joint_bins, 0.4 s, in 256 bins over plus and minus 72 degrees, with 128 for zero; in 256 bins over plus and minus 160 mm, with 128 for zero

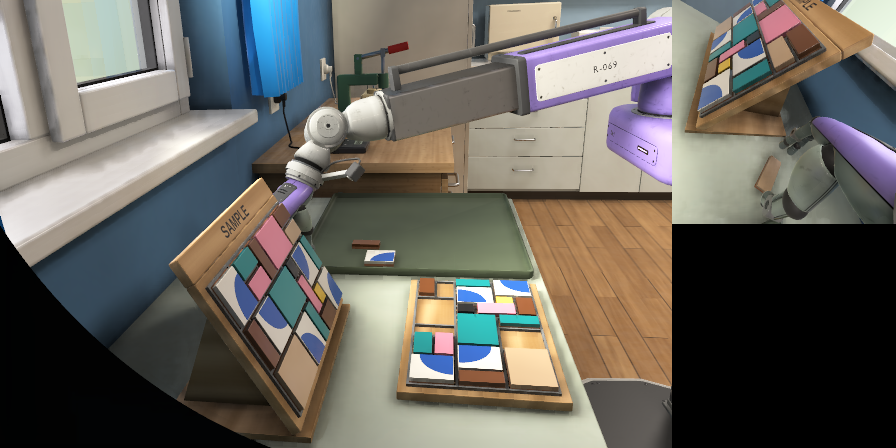R joints -17 81 204 22 -50 -39, 762 291 820, 0 0 -100, 69 72 0, 61, tips 16 9 122, 24 85 123, 7 86 123, -8 31 78, -18 32 70. Torso joints 630. Base. Camera 591 1180 1205, 9 -94 -33, -100 -8 -4

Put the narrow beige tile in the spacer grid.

128 128 129 128 128 128 169 128 128 128 128 128 128 128 128 128 128 128 128 128 128 128 128 128 128 128
